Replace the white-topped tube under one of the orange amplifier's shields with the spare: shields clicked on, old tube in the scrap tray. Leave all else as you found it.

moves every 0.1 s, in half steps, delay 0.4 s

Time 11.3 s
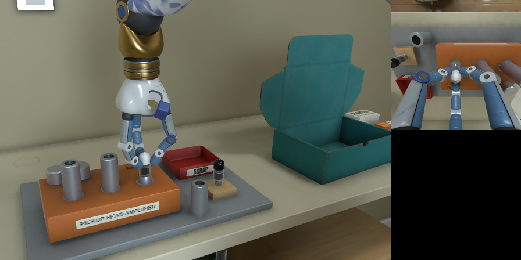C520 R481571399500600500400500504016t500484646i514508646m486508646e538480348

R506448508505492493500t500519490i476486483m523487484
R508454519510486487500t500517491i478487485m521488486
R518470540512482480500t500515493i481488488m518490489
R528492558515480477500t500517491i478487486m520488487
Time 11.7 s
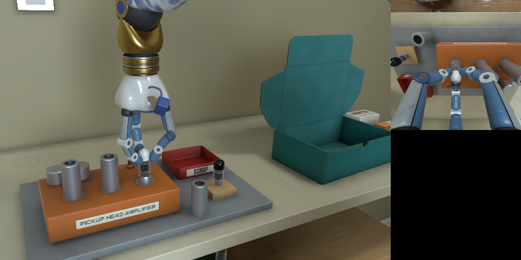C520 R481568399500600500400500504016t500484646i513508646m486508646e538480348

R531514568516480476500t500519490i476486484m523487485
R530524566516478476500t500520489i475485482m524486483
R530528566516478476500
R533528567518478474500
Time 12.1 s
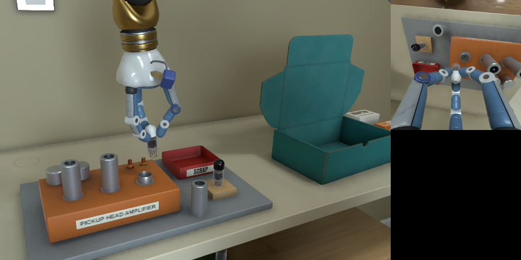C520 R484559405511599508401511493016t500484646i513508646m486508646e538480348

R532528565518478474500
R532530565518476474500
R530530566516476476500
R530530563517478477500
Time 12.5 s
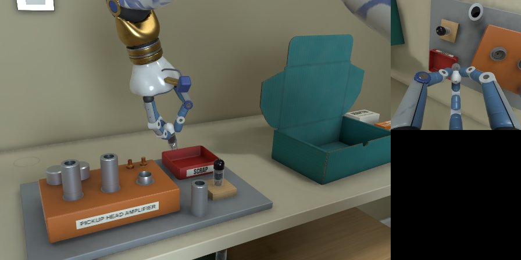C520 R491564420526594522407530480015t500484646i513508646m486508646e533487352

R526530552516482481500
R517528535511486485500
R508518519506492492500
Rt500517491i478487486m521488486
